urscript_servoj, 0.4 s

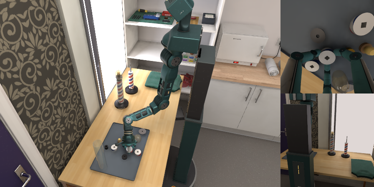R joints -40 2 80 40 -70 100, 283 259 29, 0 0 -100, 34 -94 0, 39, tips 0 -28 151, 24 14 151, -24 14 151. Torso joints 790. Base. Camera -56 1059 1271, 23 -73 -64, -96 -29 -1
servoj([-0.6989, 0.0263, 1.3923, 0.7008, -1.2301, 1.7410])
rq_move(187)
set_thumb([0.000, -0.028, 0.151])
set_index([0.024, 0.014, 0.151])
set_middle([-0.024, 0.014, 0.151])
set_torso([0.790])
set_base([0.000, 0.000, 0.0000])

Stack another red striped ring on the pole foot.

servoj([-0.5346, 0.0149, 1.5543, 0.6381, -1.6126, 1.4002])
rq_move(212)
set_thumb([0.000, -0.011, 0.144])
set_index([0.003, 0.002, 0.141])
set_middle([-0.001, 0.000, 0.140])
set_base([0.000, 0.000, -0.0006])
